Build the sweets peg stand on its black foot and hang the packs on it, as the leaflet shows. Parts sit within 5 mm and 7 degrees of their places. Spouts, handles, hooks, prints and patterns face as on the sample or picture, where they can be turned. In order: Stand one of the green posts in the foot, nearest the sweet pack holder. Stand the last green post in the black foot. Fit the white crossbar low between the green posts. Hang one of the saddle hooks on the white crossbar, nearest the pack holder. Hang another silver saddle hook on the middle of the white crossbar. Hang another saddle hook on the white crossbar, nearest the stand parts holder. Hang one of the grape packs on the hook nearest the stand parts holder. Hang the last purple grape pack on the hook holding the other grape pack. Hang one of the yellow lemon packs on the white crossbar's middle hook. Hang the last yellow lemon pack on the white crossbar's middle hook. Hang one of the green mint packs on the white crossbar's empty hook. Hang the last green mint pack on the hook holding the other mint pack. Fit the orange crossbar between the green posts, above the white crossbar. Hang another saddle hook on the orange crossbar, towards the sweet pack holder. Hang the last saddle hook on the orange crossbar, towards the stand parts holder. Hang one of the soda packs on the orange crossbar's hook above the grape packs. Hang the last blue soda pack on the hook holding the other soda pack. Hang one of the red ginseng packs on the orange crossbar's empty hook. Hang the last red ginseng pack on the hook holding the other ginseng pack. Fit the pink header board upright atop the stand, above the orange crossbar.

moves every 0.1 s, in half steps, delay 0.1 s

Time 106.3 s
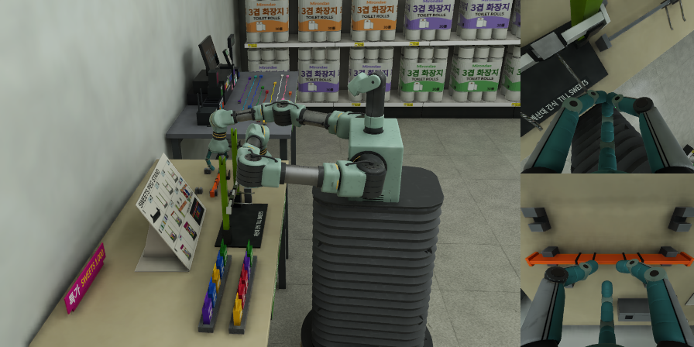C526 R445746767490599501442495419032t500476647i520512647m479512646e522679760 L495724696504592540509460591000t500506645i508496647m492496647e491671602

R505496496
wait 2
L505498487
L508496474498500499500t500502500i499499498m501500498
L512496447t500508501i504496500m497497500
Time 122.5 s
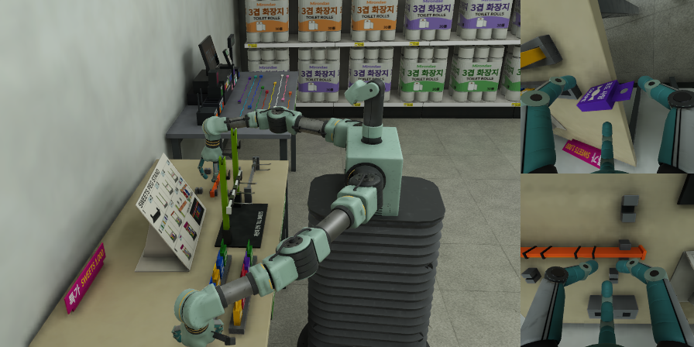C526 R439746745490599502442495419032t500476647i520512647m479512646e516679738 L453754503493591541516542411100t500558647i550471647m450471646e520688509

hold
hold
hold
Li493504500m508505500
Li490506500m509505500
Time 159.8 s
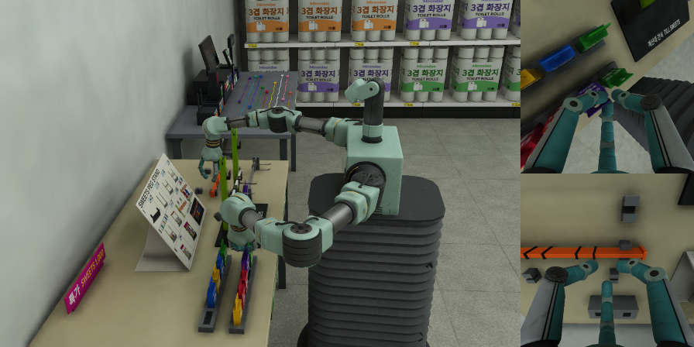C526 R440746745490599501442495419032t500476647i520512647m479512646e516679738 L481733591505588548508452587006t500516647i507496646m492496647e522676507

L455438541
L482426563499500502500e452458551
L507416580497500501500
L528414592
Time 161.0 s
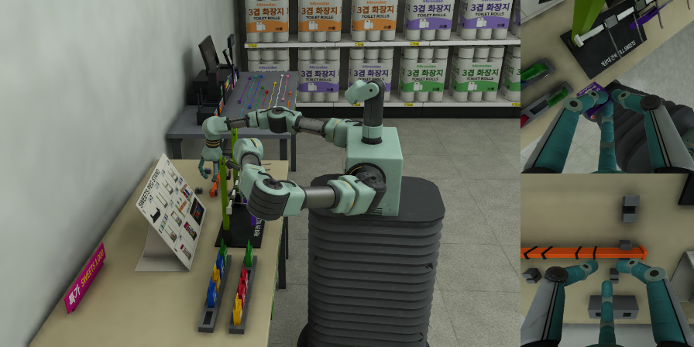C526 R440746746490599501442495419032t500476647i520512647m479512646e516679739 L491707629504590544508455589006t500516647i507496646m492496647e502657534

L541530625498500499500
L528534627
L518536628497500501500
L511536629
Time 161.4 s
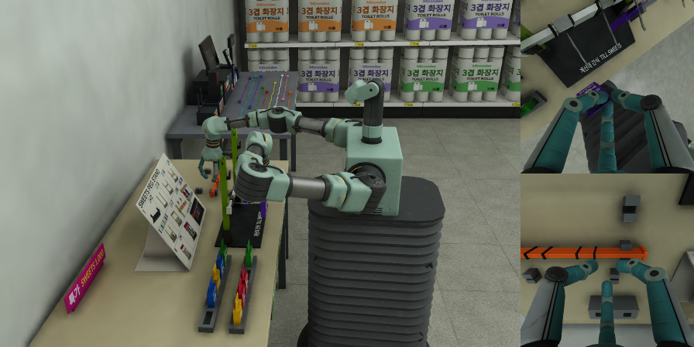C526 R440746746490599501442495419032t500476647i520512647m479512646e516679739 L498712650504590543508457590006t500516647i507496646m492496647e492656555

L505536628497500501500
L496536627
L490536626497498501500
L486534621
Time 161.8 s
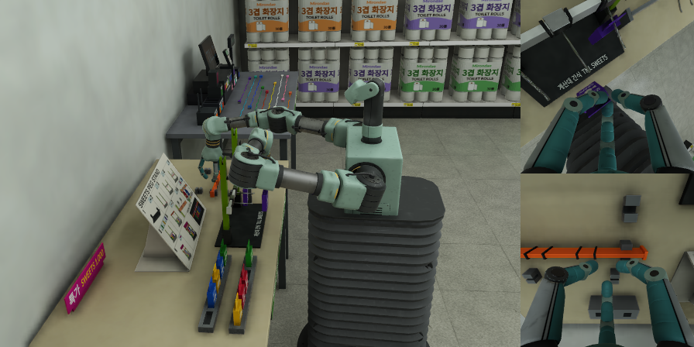C526 R440746746490599501442495419032t500476647i520512647m479512646e516679739 L498719675505591541508459591006t500516647i507496646m492496647e487659584

L484530611
L486524589499500502500
L489516563
L493508535
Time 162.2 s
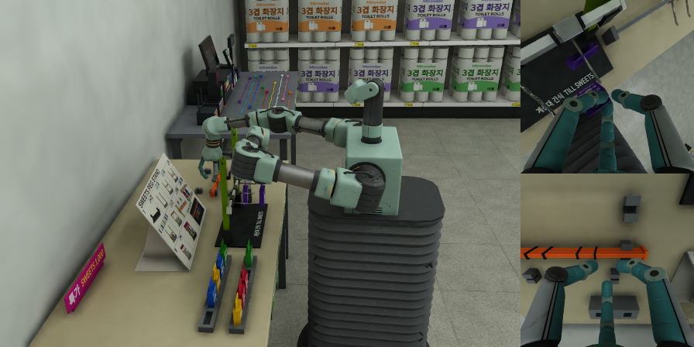C526 R440746746490599501442495419032t500476647i520512647m479512646e516679739 L495725693504592539508460591006t500516647i507496646m492496647e488663601

hold
hold
hold
hold
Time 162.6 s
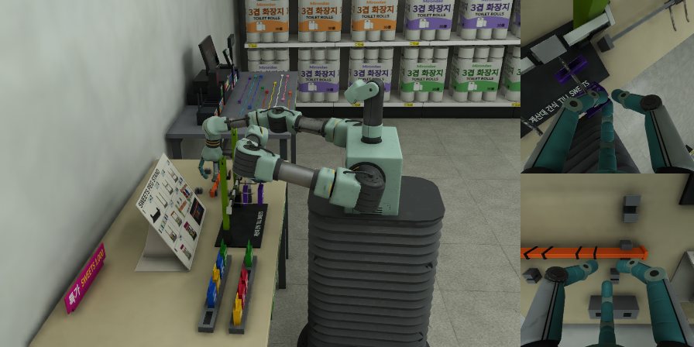C526 R440746746490599501442495419032t500476647i520512647m479512646e516679739 L494726696504592539508460591006t500516647i507496646m492496647e489663603

hold
hold
L502496497
L501496494
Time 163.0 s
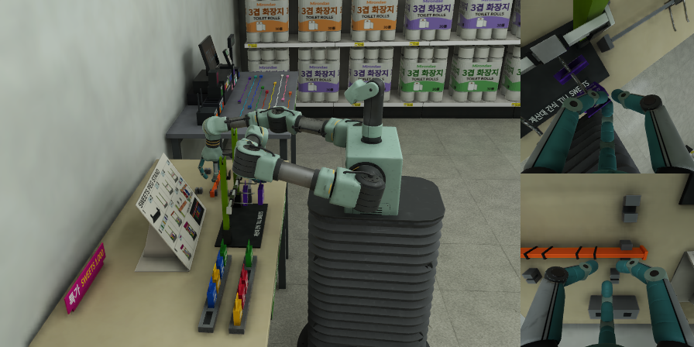C526 R440746746490599501442495419032t500476647i520512647m479512646e516679739 L494726696504592540508460591006t500516647i507496646m492496647e489663603

hold
hold
hold
hold
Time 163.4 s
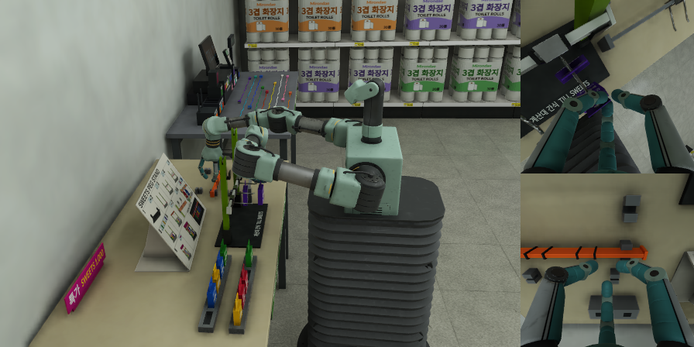C526 R440746746490599501442495419032t500476647i520512647m479512646e516679739 L494726696504592540508460591006t500516647i507496646m492496647e489663602

L497498498501498498500
L491498499505496496500
L484500500
L481500501505496496500
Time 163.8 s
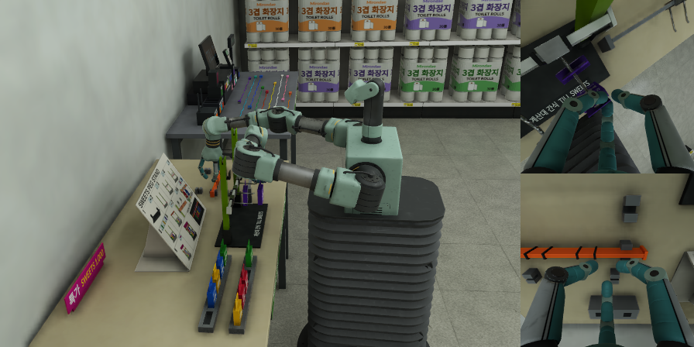C526 R440746746490599501442495419032t500476647i520512647m479512646e516679739 L493726696504591541506459591006t500516647i507496646m492496647e488665602

L479500500
L479502500
L485506498
L491508499
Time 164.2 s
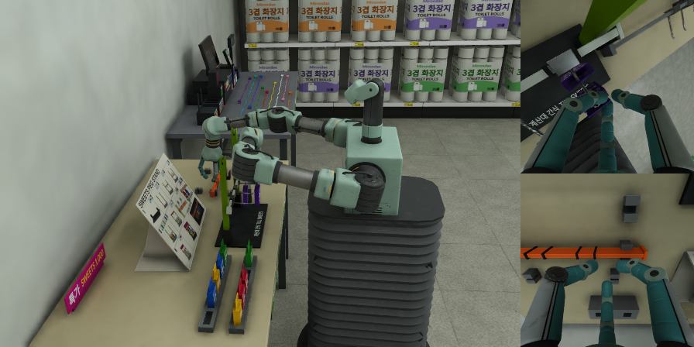C526 R440746746490599501442495419032t500476647i520512647m479512646e516679739 L490726696505591542504458591006t500516647i507496646m492496647e488666601

L497506498
Li500499501m501500500
Lm502500500
Lm503500500
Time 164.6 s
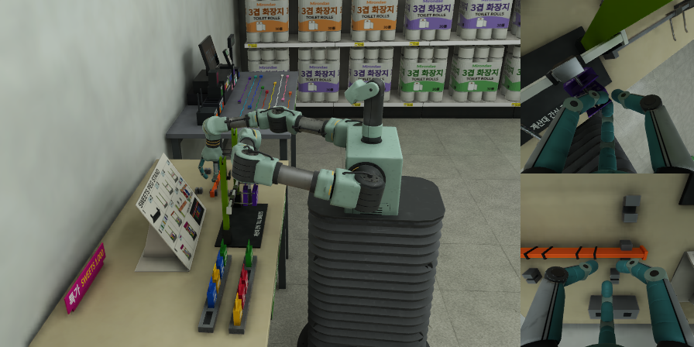C526 R440746746490599501442495419032t500476647i520512647m479512646e516679739 L489727697505591542504458591005t500516647i507497646m492496647e488667602

Lm505500499
Lm506500498
Lm507500497
Lm507499497
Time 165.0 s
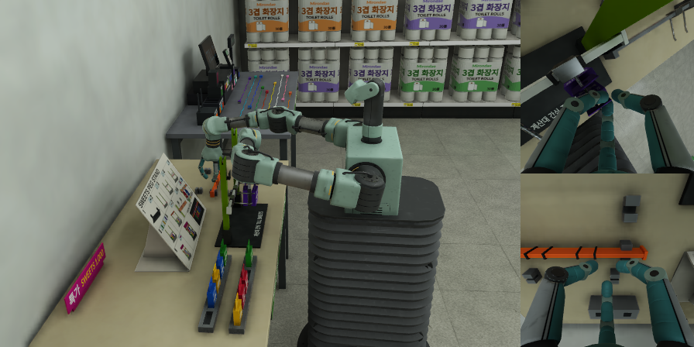C526 R440746746490599501442495419032t500476647i520512647m479512646e516679739 L489727697505591542504458591005t500516647i507498647m493496647e488667602

Lm506499497
Li500499500m502499499
Li499500500m499501500
Lt500502500i501499500m498500500
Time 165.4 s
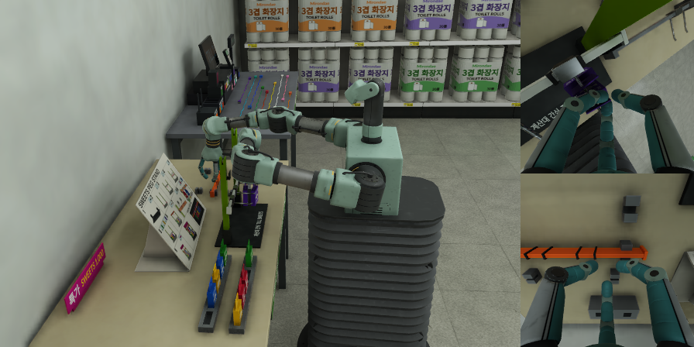C526 R440746746490599501442495419032t500476647i520512647m479512646e516679739 L489727697505591542504458591006t500516647i508498647m493495647e488667602

L501498498t500503500i503498500m497499500
L503494499t500504500i504497500m497498500
L503486502501500503500t500501500
L504480500504502509500t500497500i504496501
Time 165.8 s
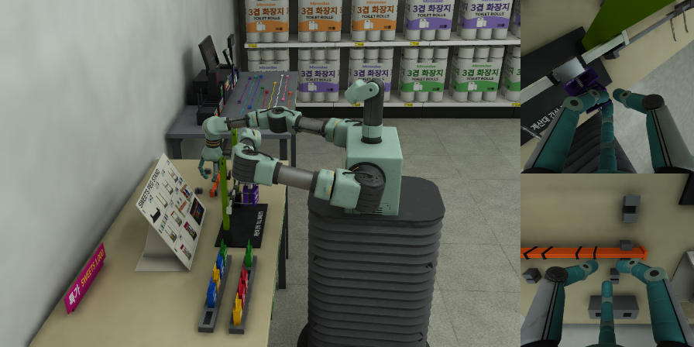C526 R440746746490599501442495419032t500476647i520512647m479512646e516679739 L489727697505591542504458591010t500519647i508498646m490495647e488667602

L507476500506504522500i503497501m499499500
L509478496512504532500i504497500m497498500e506462490
L510478494512506539500i503497500e508458491
L511480493508506542500i501498500
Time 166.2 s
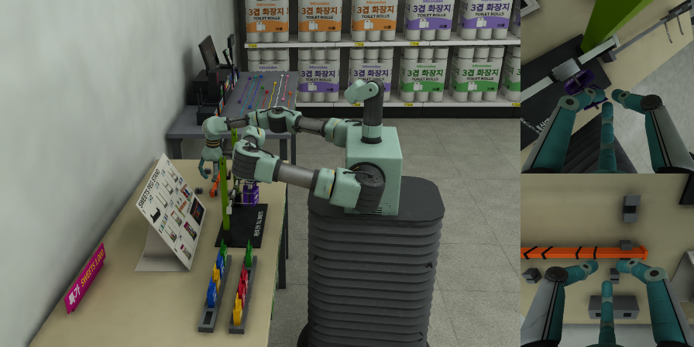C526 R440746746490599501442495419032t500476647i520512647m479512646e516679739 L489724697494589545511456589014t500516647i513494647m488493647e489661600

L511484493495510541500
L509488492482510538500
L509494492473510535500
L508494491468510535500
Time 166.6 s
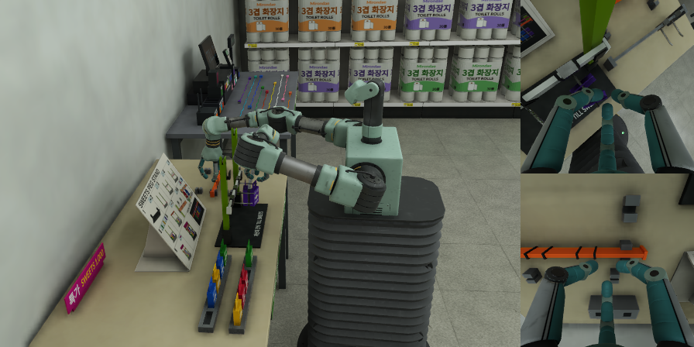C526 R440746746490599501442495419032t500476647i520512647m479512646e516679739 L490722696478587545524460589016t500516647i514492647m486492647e491654603

L508496491467508534500
L508496491467510534500
L508498491466510531500
L508500491464512526500
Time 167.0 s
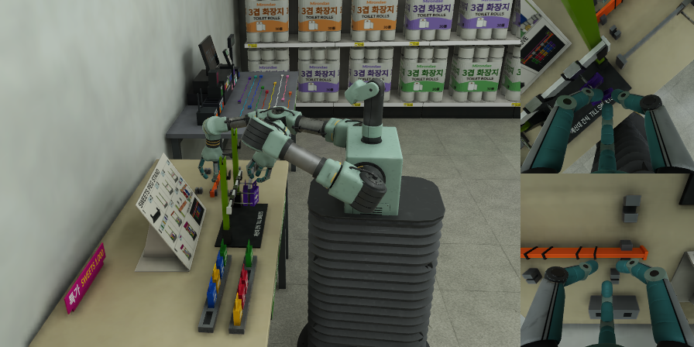C526 R440746746490599501442495419032t500476647i520512647m479512646e516679739 L490722694462588528536486592016t500516647i514492647m486492647e501642615

L505504491461514519500
L506508494460516514500
L504512493460518509500m500500499
L503514495466516506500
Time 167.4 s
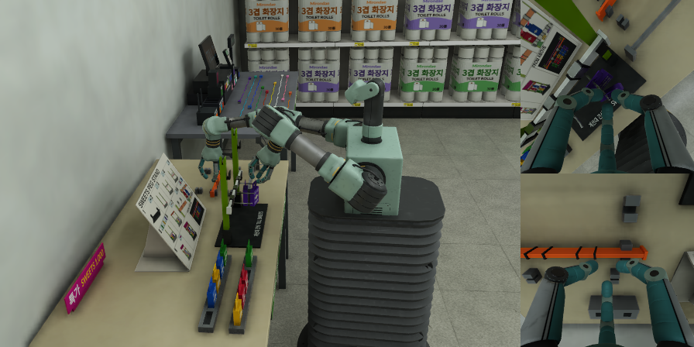C526 R440746746490599501442495419032t500476647i520512647m479512646e516679739 L491723693454588512544511589016t500516647i514492647m486492647e508639625

L496516495476510505500
L490516497
L483510497495502501500
L482504499
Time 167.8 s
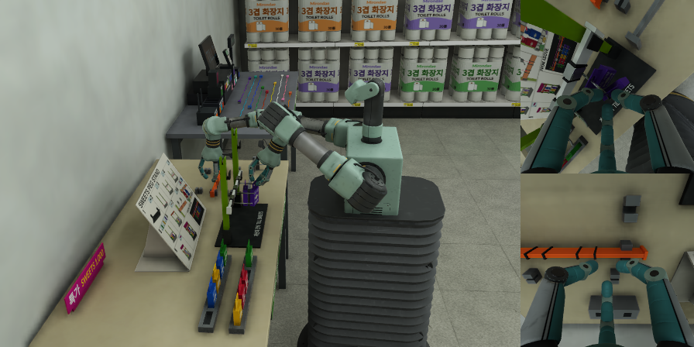C526 R440746746490599501442495419032t500476647i520512647m479512646e516679739 L490726692452588503548524584016t500516647i514492647m486492646e510640629

hold
hold
hold
hold
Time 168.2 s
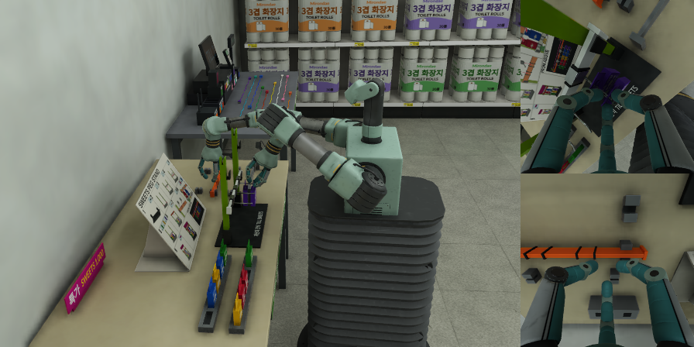C526 R440746746490599501442495419032t500476647i520512647m479512646e516679739 L488726693452588502549524584016t500516647i514492647m486492646e510641629

hold
hold
L494496494502500501500
L489494491
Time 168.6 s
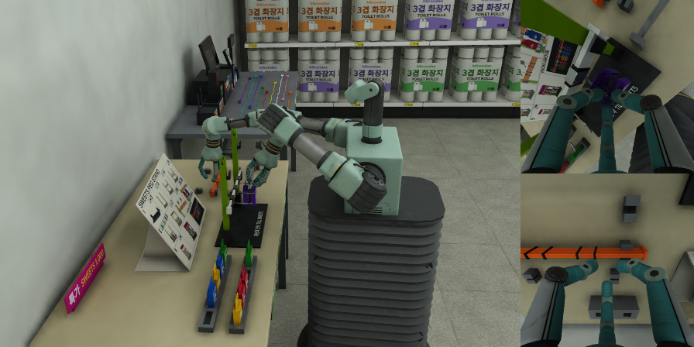C526 R440746746490599501442495419032t500476647i520512647m479512646e516679739 L488726693452588503549524584016t500516647i514492647m486492646e510641629

L489494491
hold
L507492495
L517484494
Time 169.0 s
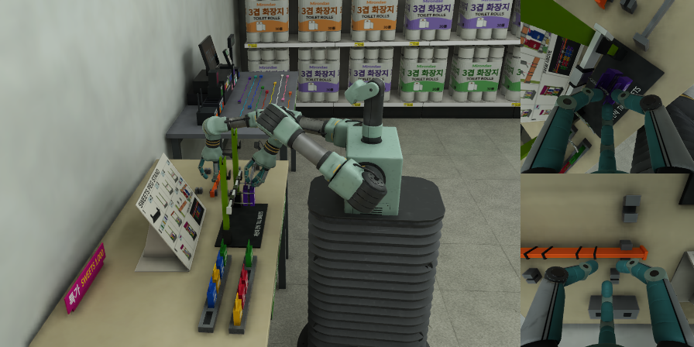C526 R440746746490599501442495419032t500476647i520512647m479512646e516679739 L486726692452588503549524584016t500516647i514492647m486492646e509640628

L529466489
L535452479
L529454450502496497500
L519464419505494491500
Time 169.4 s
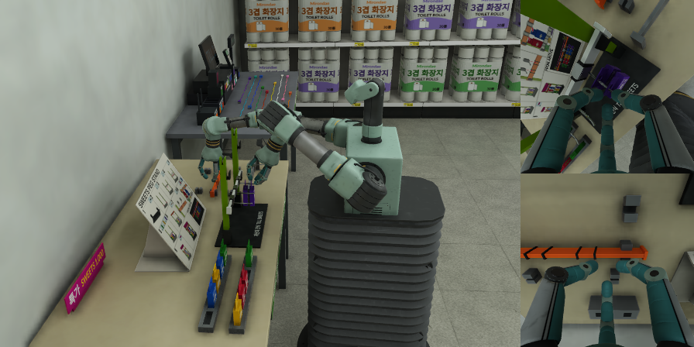C526 R440746746490599501442495419032t500476647i520512647m479512646e516679739 L490722691452587503549524584016t500516647i514492647m486492646e511637627

L507476388507490488500
L501484371508490486500
L497490365506488485500
L496492364506488485500
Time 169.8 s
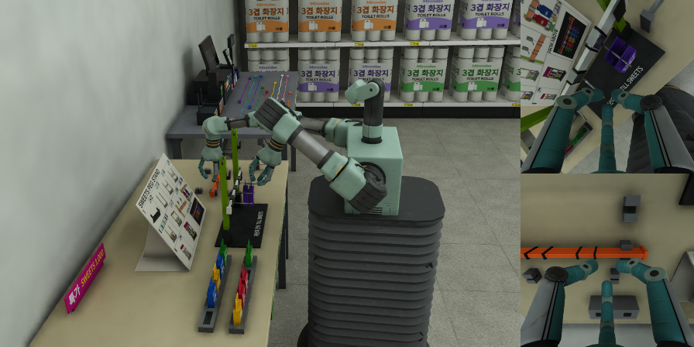C526 R440746746490599501442495419032t500476647i520512647m479512646e516679738 L492717673457590505546517587016t500516647i514492647m486492646e505630606

L493496364506488485500
L490500365506490485500
L488504364506490485500
L487508363506490485500
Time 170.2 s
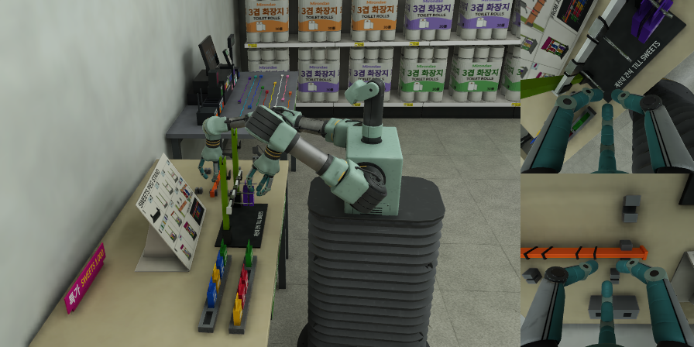C526 R440746746490599501442495419032t500476647i520512647m479512646e516679739 L491717650464593506541510591016t500516647i514492647m486492646e501630582

L486510365506490485500
L485512366506490485500
L485514366506490485500e521534351
L483514365506488485500
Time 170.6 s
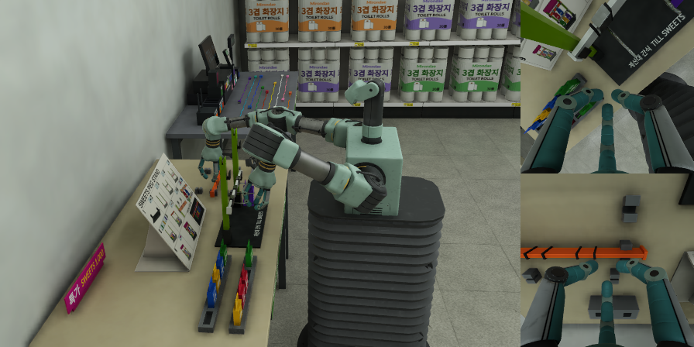C526 R440746746490599501442495419032t500476647i520512647m479512646e516679739 L489719628472596508537503593016t500516647i514492647m486492646e502635556

L483516365506488485500
L482516367506490485500
L482518367506490485500
L482518367506490485500
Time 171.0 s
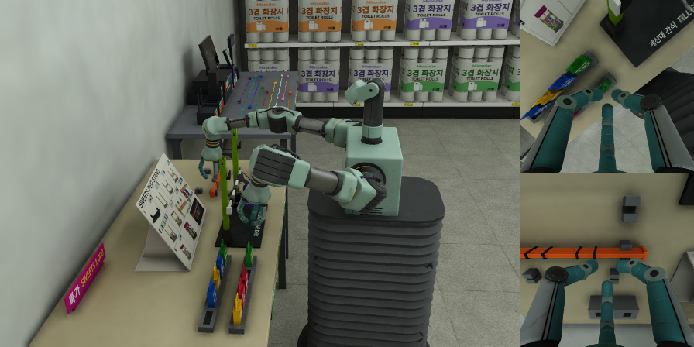C526 R440746746490599501442495419032t500476647i520512647m479512646e516679739 L486722606480597511531496595016t500516647i514492647m486492646e511642531

L482518367505490487500e566576381
L483518370505490487500e566590390
L484520368505490487500e569586404
L484520368505490487500e568586419
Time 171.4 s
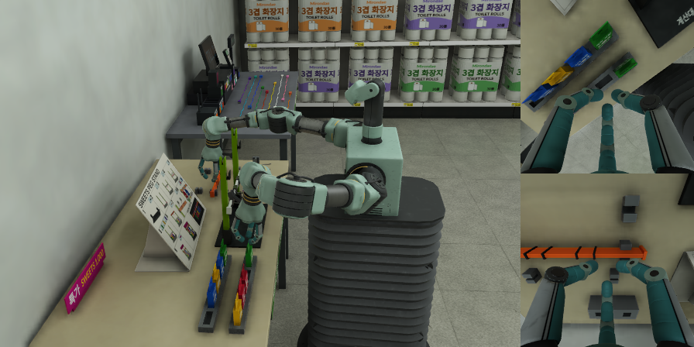C526 R440746746490599501442495419032t500476647i520512647m479512646e516679739 L483725587486598513526490596016t500516647i514492647m486492646e520652516

L484518368505490487500
L484518368505490487500
L484516368505490487500e557556457
L485516369505490487500
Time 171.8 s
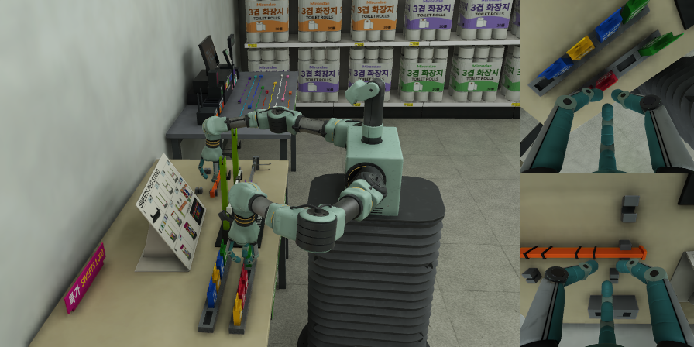C526 R440746745490599501442495419032t500476647i520512647m479512646e516679738 L480729562494598517518484597016t500516647i514492647m486492646e535668501

L488514380505490487500
L491510396504492489500
L494508423502494492500
L496504447500496496500
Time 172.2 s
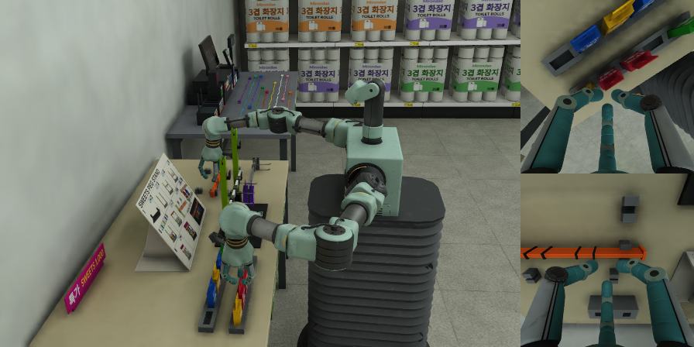C526 R440746745490599502442495419032t500476647i520512647m479512646e516679738 L479731544500598521512480597016t500516647i514492647m486492646e541673497

L500500472499498497500
hold
hold
hold
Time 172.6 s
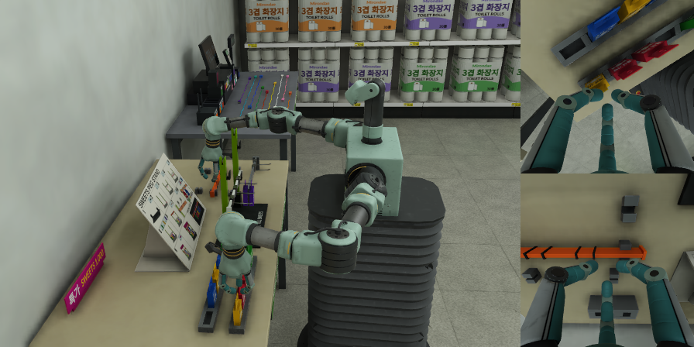C526 R440746745490599502442495419032t500476647i520512647m479512646e516679738 L478732537502598521510479597016t500516647i514492647m486492646e543674497

hold
hold
L501496503
L501496505
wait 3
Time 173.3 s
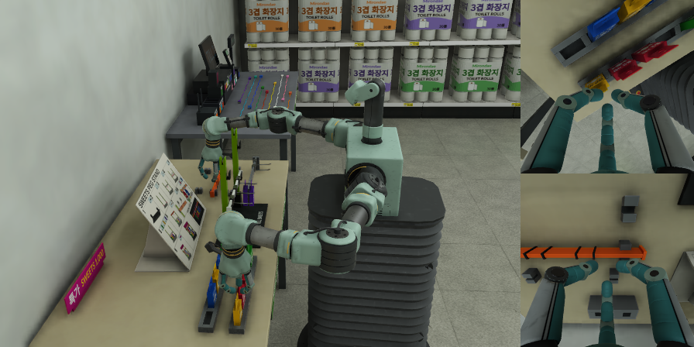C526 R440746745490599502442495419032t500476647i520512647m479512646e516679738 L478732537502598521510479597016t500516647i514492647m486492646e542674497

hold
L501502505
L500510507
L498520511
L498528511500502500500
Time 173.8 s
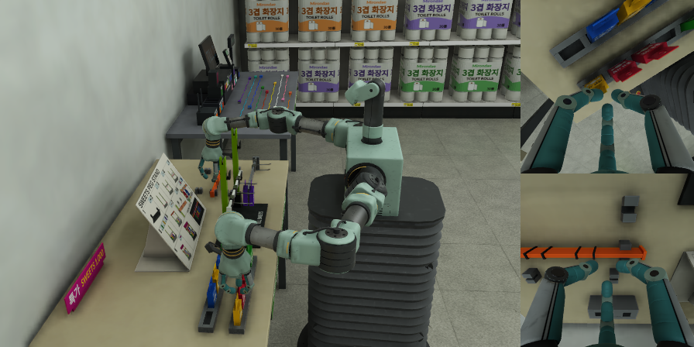C526 R440746745490599502442495419032t500476647i520512647m479512646e516679738 L478734538502598521510479597016t500516647i514492647m486492646e542674497

L498528508
L501524505
hold
L503504502
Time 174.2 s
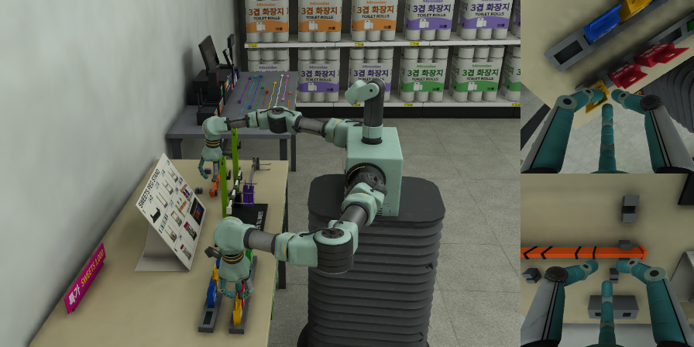C526 R440746745490599502442495419032t500476647i520512647m479512646e516679738 L477738539502598521511479597016t500516647i514492647m486492646e541675497

hold
hold
Li497501500m503502500
hold
Li497502500
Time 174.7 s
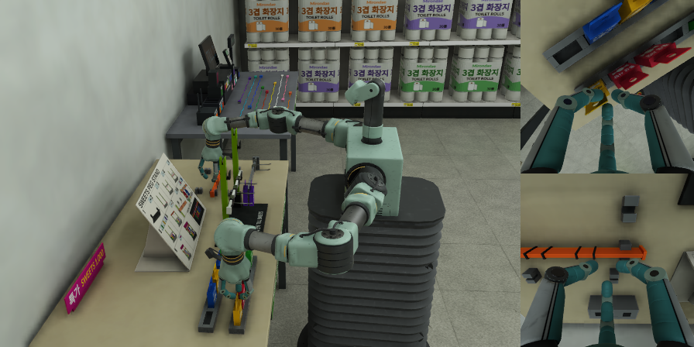C526 R440746745490599502442495419032t500476647i520512647m479512646e516679738 L478739539502598521511479597013t500516647i512493647m488493646e541675497

Li497502500m503501500
Li497502500m503501500
Li496502500m503501500
Lm503502500
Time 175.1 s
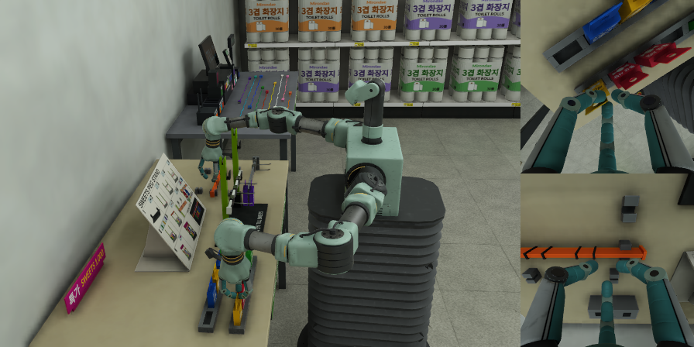C526 R440746745490599502442495419032t500476647i520512647m479512646e516679738 L478739539502598521511479597008t500516647i509495647m491495646e541675497

hold
Lm502501500
Li498501498m504502500
Lm504501500
Li497500498m504501499
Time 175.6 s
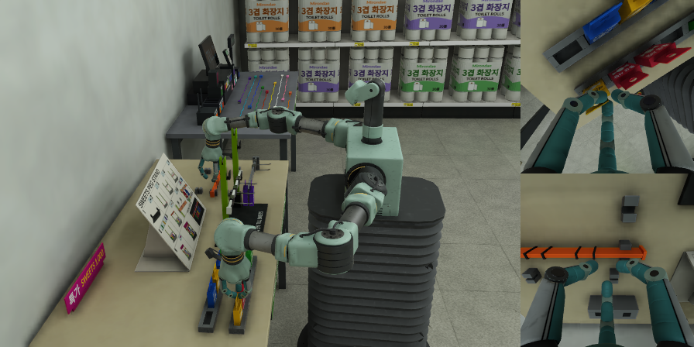C526 R440746745490599502442495419032t500476647i520512647m479512646e516679738 L478739539502598521511479597006t500516647i508496647m493496648e541675497

Li496500498m504501498
Li495500498m502499498
L502492501i494499498m500498499
L502480501
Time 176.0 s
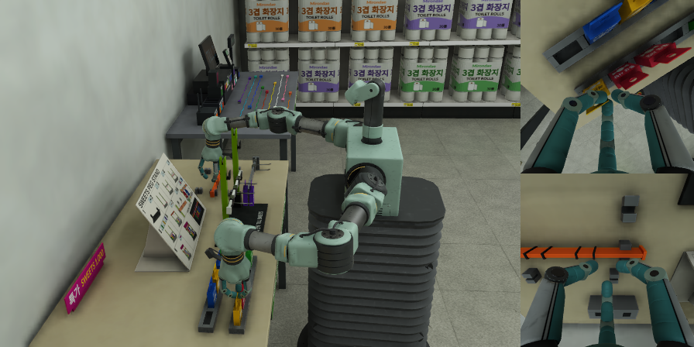C526 R440746745490599502442495419032t500476647i520512647m479512646e516679738 L478739539502598521511479597006t500516647i507496646m492496647e541675497

L497466501
L487452502
L471448506
L447448511
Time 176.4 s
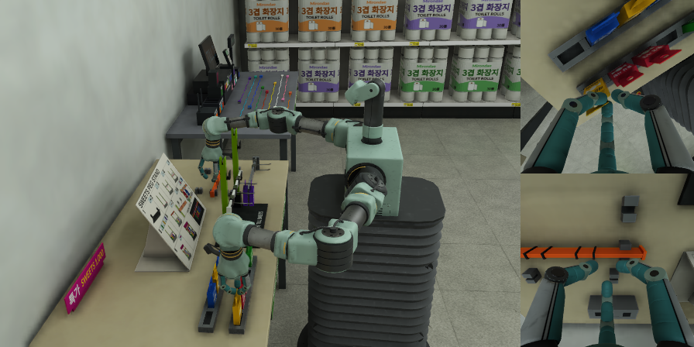C526 R440746745490599502442495419032t500476647i520512647m479512646e516679738 L476733539502598521511479597007t500516647i506495646m491495647e539673498

L444452530
L456454556
L480452587
L499448610
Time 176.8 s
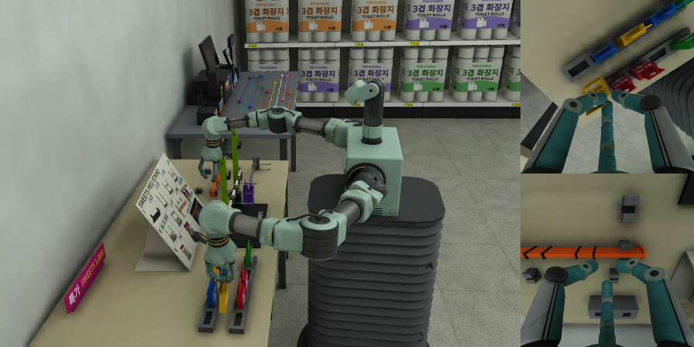C526 R439746745490599502442495419032t500476647i520512647m479512646e516679738 L468726544502598521511479597007t500516647i506495646m491495647e532668502

L510446623499500502500
L518446628
L527450629
L534452628498500499500
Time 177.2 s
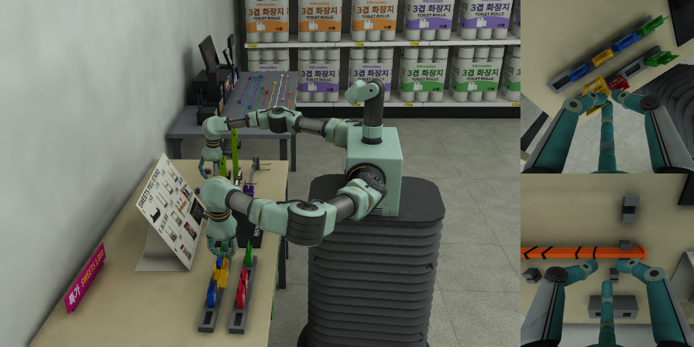C526 R440746746490599502442495419032t500476647i520512647m479512646e516679739 L469717567502598520511480597007t500516647i506495646m491495647e523661510

L542456628
L547460626
L554466626500500500500
L560472625499500502500
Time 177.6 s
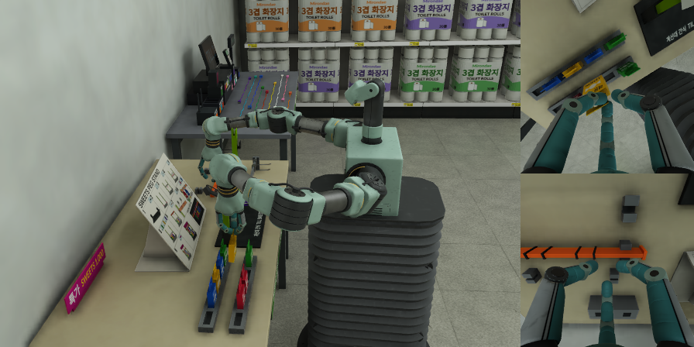C526 R440746746490599501442495419032t500476647i520512647m479512646e516679739 L474711586502598519510481598007t500516647i506495646m491495647e517657517

L563478624e450466575
L565482623497500501500e449466581
L565490623e447468592
L565496623498498499500
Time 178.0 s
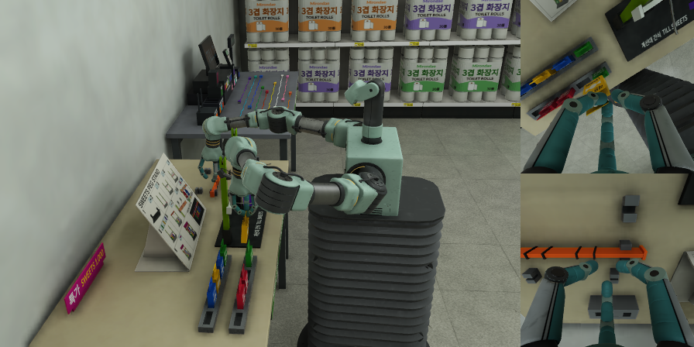C526 R440746746490599501442495419032t500476647i520512647m479512646e516679739 L485708609501598517511483598007t500516647i506495646m491495647e506650532

L562506626
L556512627498498499500
L549520627497500501500
L539526629497500501500
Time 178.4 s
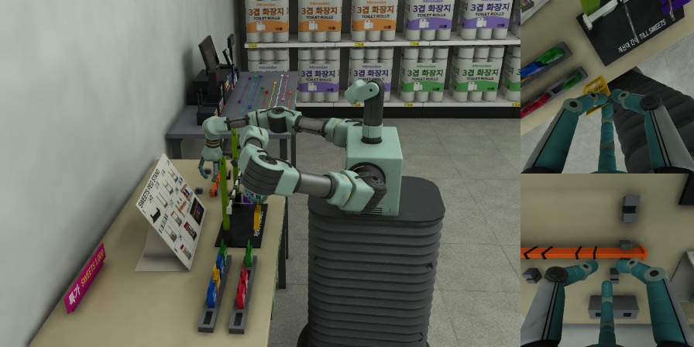C526 R440746746490599501442495419032t500476647i520512647m479512646e516679739 L494709630501599516510484598007t500516647i506495646m491495647e497647551

L529532630497500501500
L519538631
L508542630497500501500
L498546628
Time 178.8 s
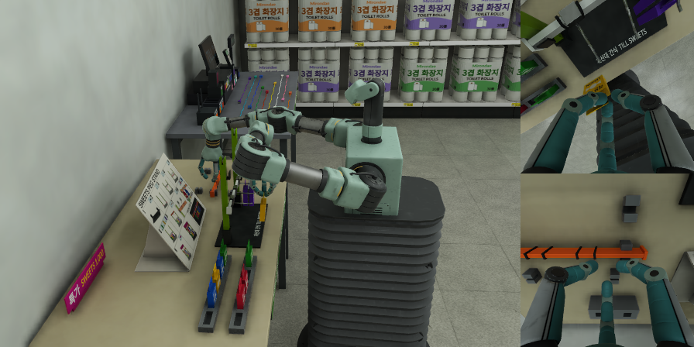C526 R440746746490599501442495419032t500476647i520512647m479512646e516679739 L498716652501599514510486599007t500516647i506495646m491495647e491648575

L490544621497500501500
L484542608
L482534587499500502500
L486526561499500502500
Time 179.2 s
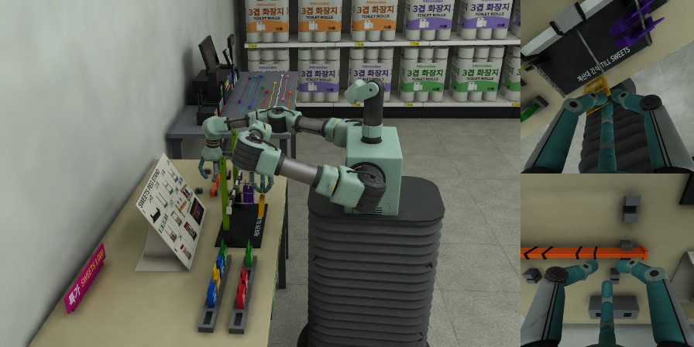C526 R440746746490599501442495419032t500476647i520512647m479512646e516679739 L495722670502599512510488599007t500516647i506495646m491495647e490652591

L491514536
hold
hold
hold
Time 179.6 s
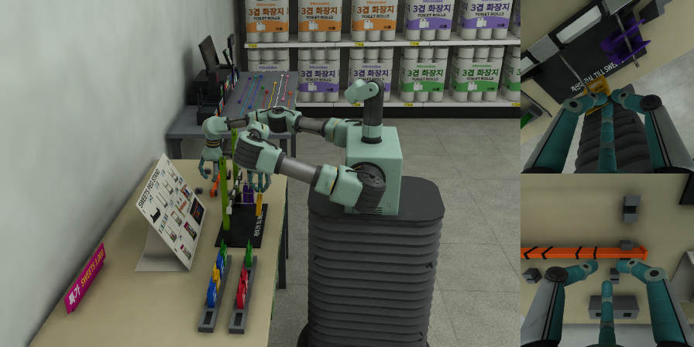C526 R440746746490599501442495419032t500476647i520512647m479512646e516679739 L493725676501599511510489599007t500516647i506495646m491495647e490655600

hold
hold
hold
L503498495
hold
